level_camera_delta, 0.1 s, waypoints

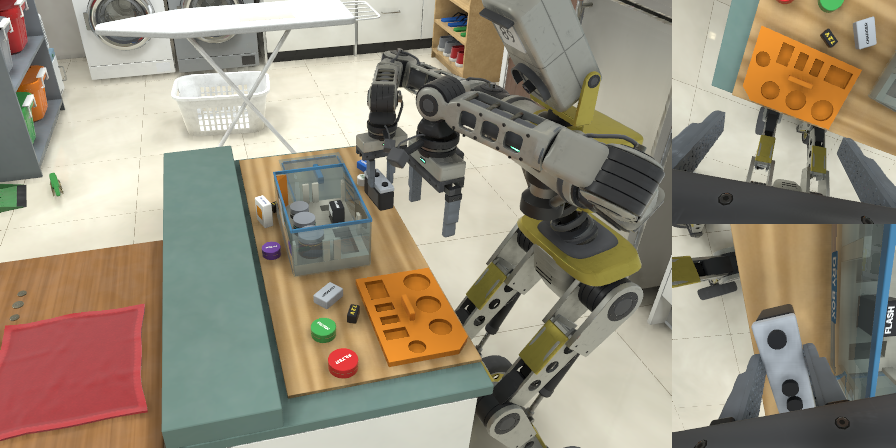R 96 747 1278, 0 100 0, -94 0 -35, 38. L 157 588 895, 0 100 0, -37 0 93, 110. Base. Camera 871, -1 56 83, 100 2 0

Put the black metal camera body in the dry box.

R484432475500500500487 L500500500 B500500500
